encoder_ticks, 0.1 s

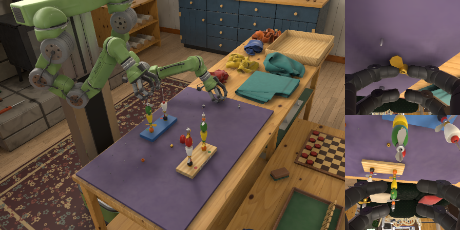R joints -32 -39 78 104 37 -135 -27, 436 -39 1044, 61 12 -78, -20 98 0, 37, tips 18 -27 131, 18 26 131, -18 26 131, -18 -26 131. L joints 25 -20 47 81 30 -82 -77, 553 388 825, 61 16 -78, -26 97 0, 9, tips 18 13 131, 18 -12 131, -18 -11 131, -18 11 130. Torso joints 661. Base. Camera 1180 -847 1679, -52 64 -57, 81 59 -7
1680,1605,2939,3236,2471,507,1741,37,18,-27,131,18,26,131,-18,26,131,-18,-26,131,2332,1821,2584,2965,2390,1116,1176,9,18,13,131,18,-12,131,-18,-11,131,-18,11,130,661,0,0,2048

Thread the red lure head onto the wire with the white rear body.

1777,1716,2852,3163,2535,617,1541,37,18,-26,131,18,26,131,-18,26,131,-18,-26,131,2332,1823,2583,2963,2389,1117,1176,10,18,14,131,18,-13,130,-18,-6,131,-18,6,130,660,0,0,2048
